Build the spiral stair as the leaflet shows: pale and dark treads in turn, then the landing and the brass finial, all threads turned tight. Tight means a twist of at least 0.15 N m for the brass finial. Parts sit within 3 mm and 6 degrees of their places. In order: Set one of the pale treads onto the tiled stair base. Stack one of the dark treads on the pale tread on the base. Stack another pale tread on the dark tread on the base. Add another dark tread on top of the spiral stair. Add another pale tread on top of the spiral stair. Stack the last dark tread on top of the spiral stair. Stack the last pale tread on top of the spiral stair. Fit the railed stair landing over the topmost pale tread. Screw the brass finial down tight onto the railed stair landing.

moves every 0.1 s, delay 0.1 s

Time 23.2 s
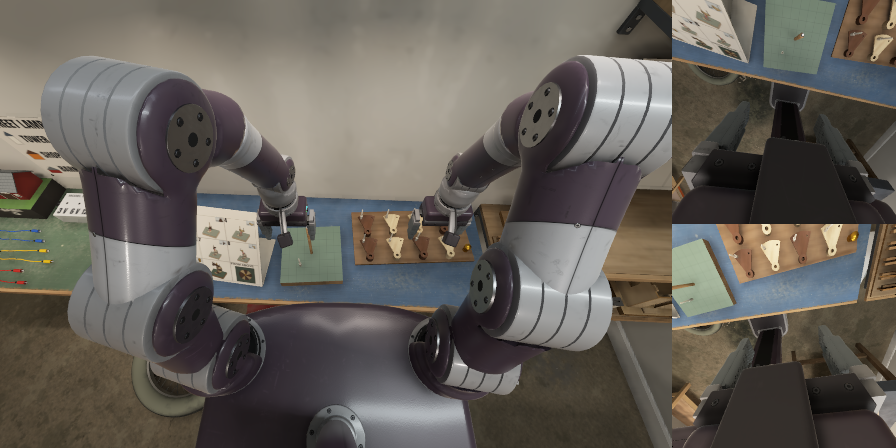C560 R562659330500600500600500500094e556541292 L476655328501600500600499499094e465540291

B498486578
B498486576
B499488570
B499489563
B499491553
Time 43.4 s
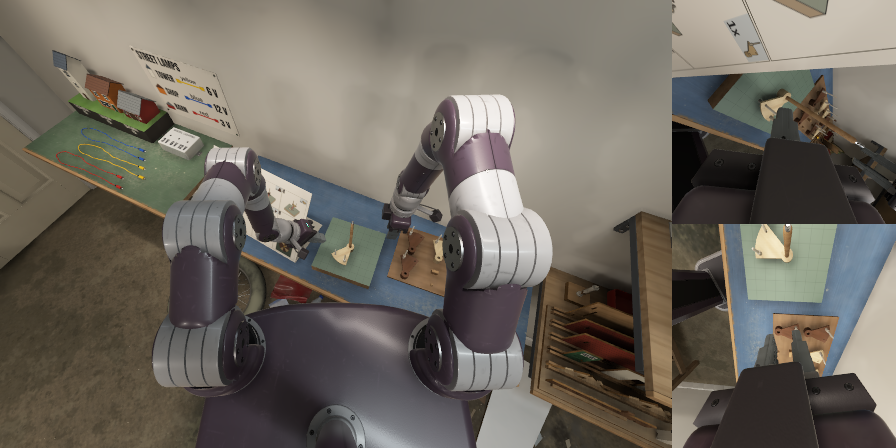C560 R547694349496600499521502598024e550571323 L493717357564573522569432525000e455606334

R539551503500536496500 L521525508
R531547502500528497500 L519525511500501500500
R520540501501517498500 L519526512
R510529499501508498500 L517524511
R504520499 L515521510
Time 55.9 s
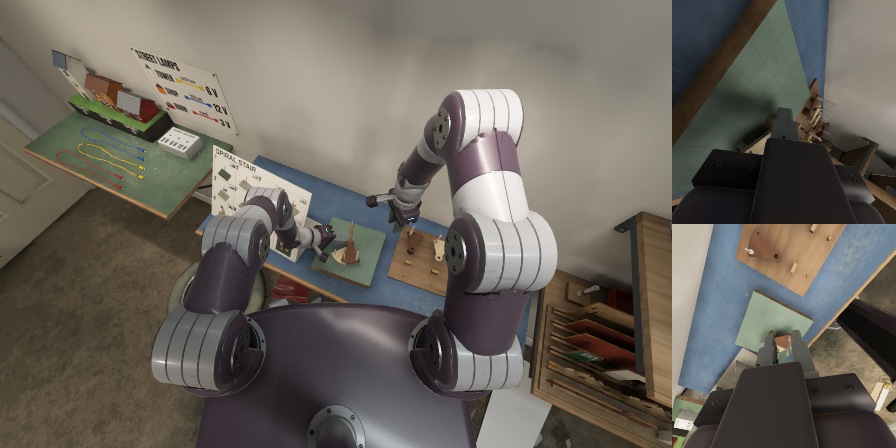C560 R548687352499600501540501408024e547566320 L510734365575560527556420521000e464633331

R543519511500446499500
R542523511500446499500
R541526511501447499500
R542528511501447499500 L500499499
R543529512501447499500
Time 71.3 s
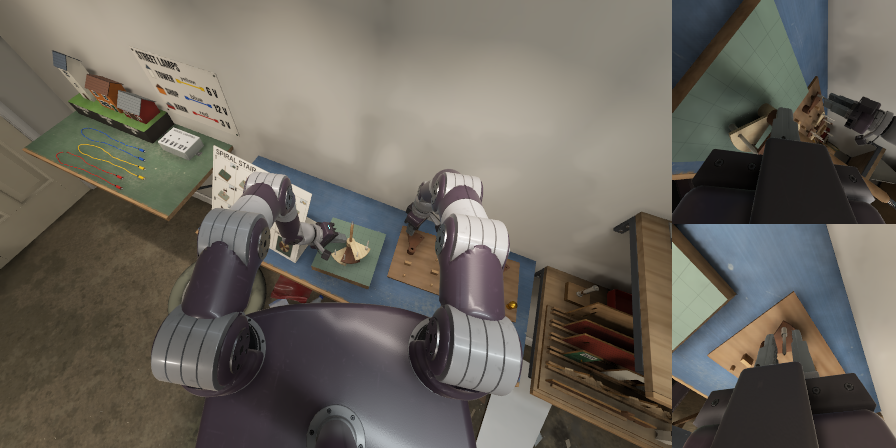C560 R573737375500600499571500570024e565625333 L510729363570567526562425523000e467623333

hold
hold
R500499499501500500476
hold
R500498498500500500500
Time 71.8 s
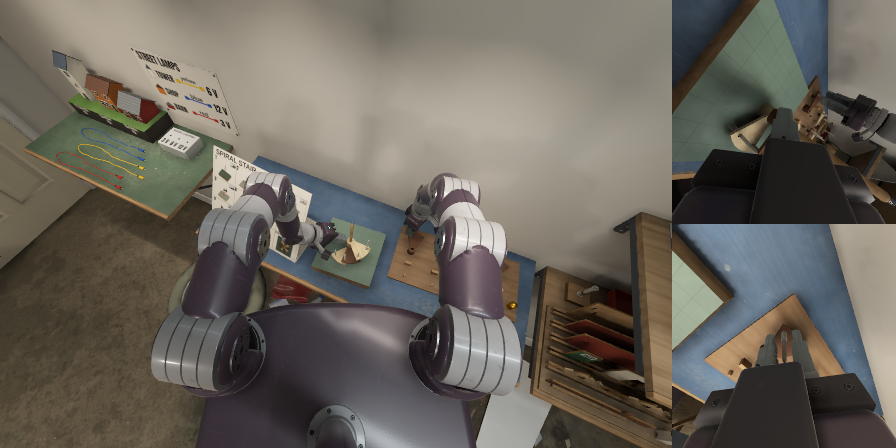C560 R574740375500600500571500570012e565626333 L510729363570567526563425523000e467623333

hold
hold
hold
R500484499
R500468499
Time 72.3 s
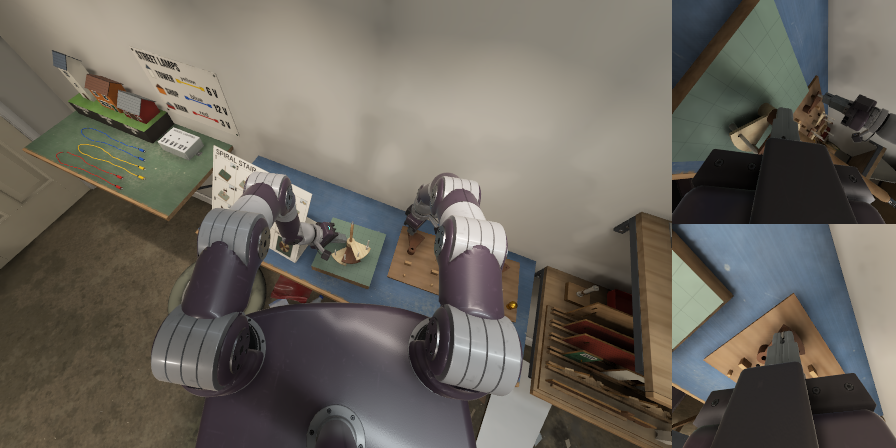C560 R574740375500600500571500570004e565626333 L510729363570567526563425523000e467623333

R499453498
R498446497499501500500
R496440497499504500500
R493439496499508500500
R488436495499519501500
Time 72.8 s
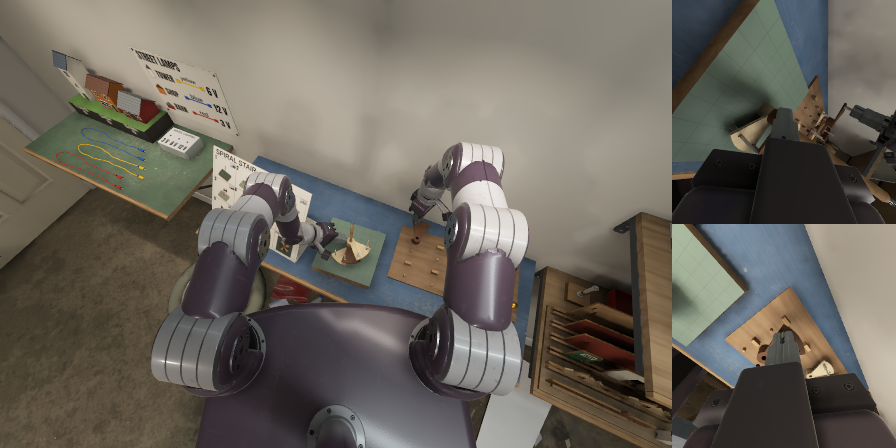C560 R573714375500600502574499567004e565602333 L510729363570567526563425523000e467623333

R484433494499530501500
R481433492499539501500
R477435490498544500500
R467444487498549501500
R455457484499551501500
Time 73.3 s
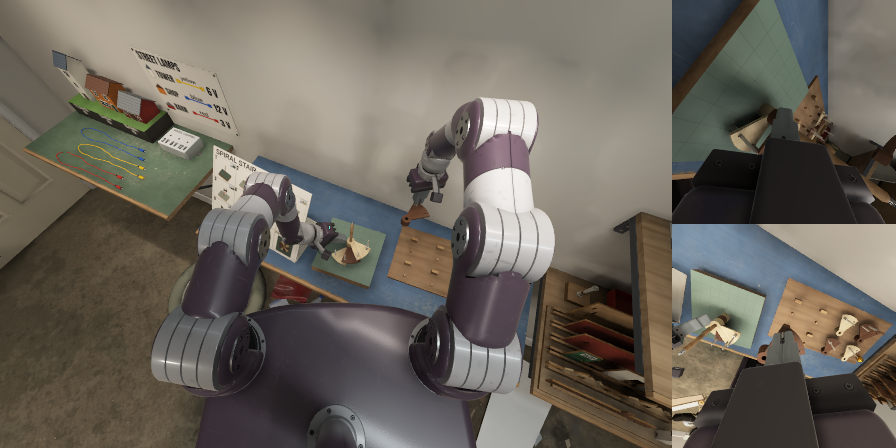C560 R563681372501600502599499511004e559573325 L510729363570567526563425523000e467623333

R445475482499546501500
R442489481499538501500
R452502484499526501500
R467508488499516501500
R483512493
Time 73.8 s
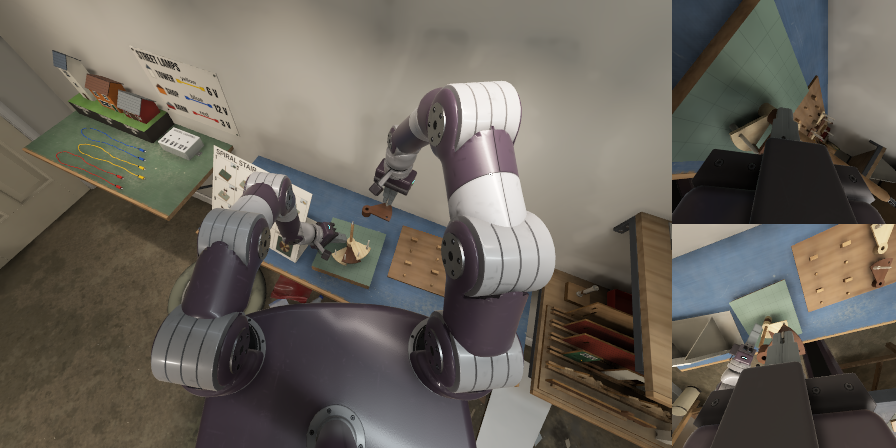C560 R539673365501600501585500448004e545562318 L511729363570567526563425523000e467623333

R494512496500503500500
R500509498
R500505499
hold
hold
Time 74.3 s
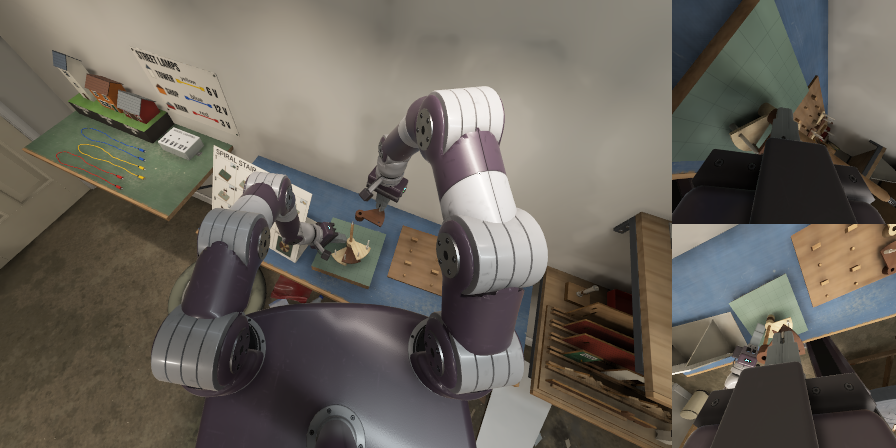C560 R536678363501600500583500444004e542565319 L510729363570567525563425523000e467623333

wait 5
R501500498
hold
hold
hold
R492500497500498501500
R485501496500496501500
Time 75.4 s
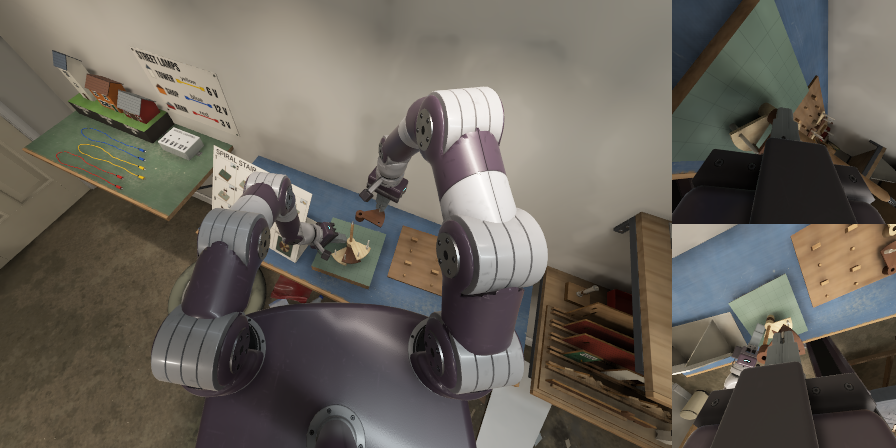C560 R536678363501600500583500444004e542565319 L510729363570567526563425523000e467623333

R486502496500497500500
R492503497
R497507498
R499511498
R500512498
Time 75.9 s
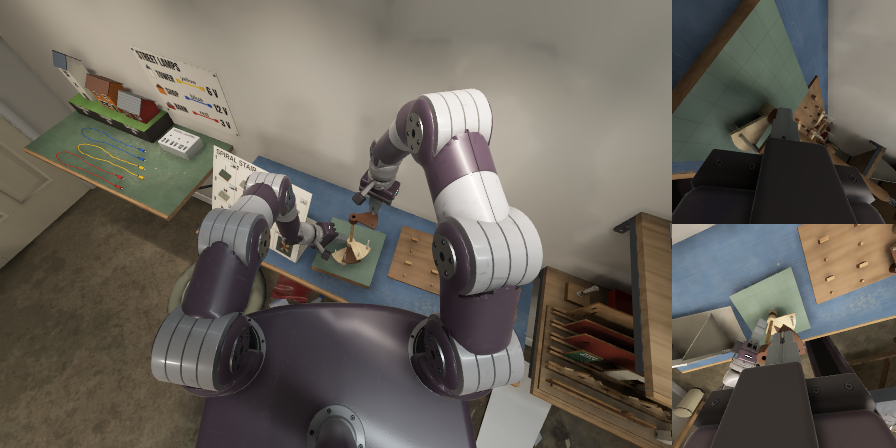C560 R531680362500600500585500447004e539567320 L511729363570567526563425523000e467623333

R500512498
R500511499
R500511499
R501512498
R500514499
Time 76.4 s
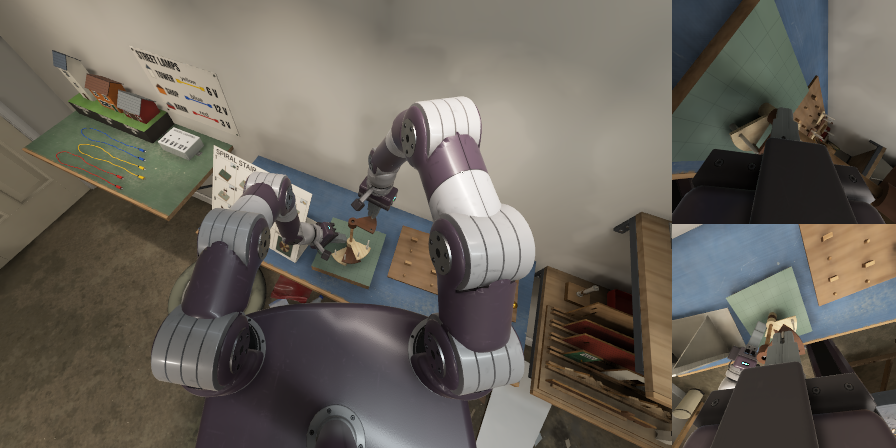C560 R531687362500600500585500447004e538572322 L510729363570567525563425523000e467623333

R500521499
R500525499
R500524498 L501499499
R500519498
R500512499
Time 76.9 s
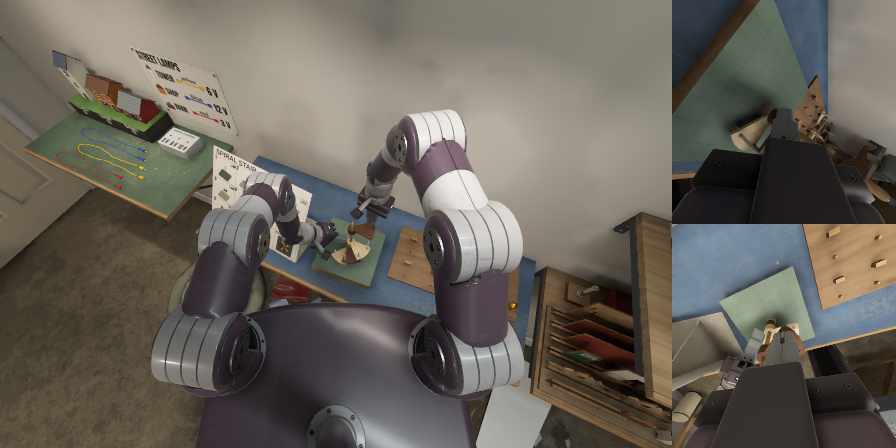C560 R531698362500600500585500447004e537580326 L510729363570567525563425523000e467623333

R500506499
hold
R500500499
hold
hold
R500503499
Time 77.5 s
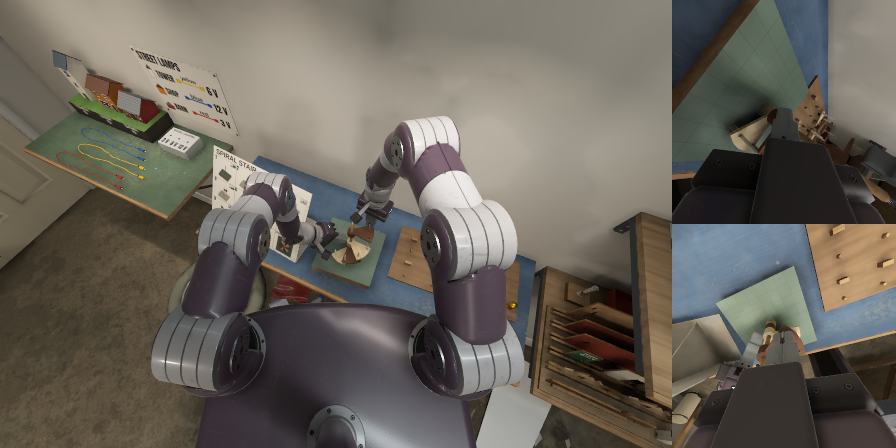C560 R530702362500600500585500447004e537583327 L511729363570567525563425523000e467623333

R500508499
R500514498
R500517497500501500500
R500521496501503500500
R500521496501504500500
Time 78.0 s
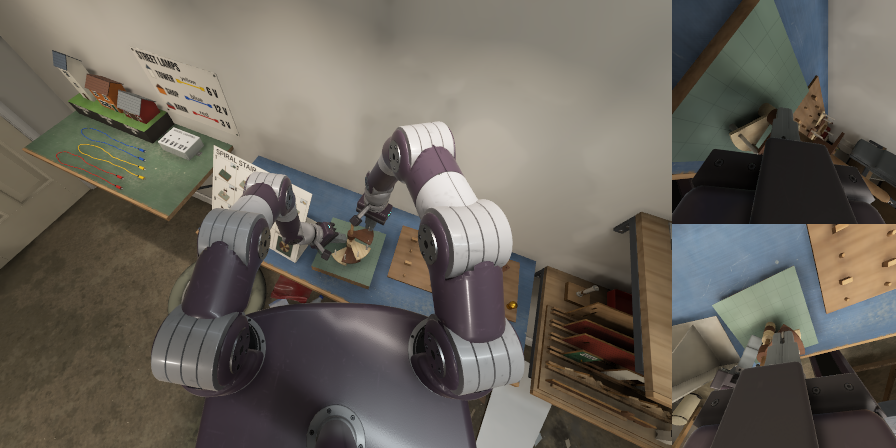C560 R530707362500600500585500447004e537588329 L511729363570567525563425523000e467623333

R500516497
R500509498500502501500
R500504498
hold
hold
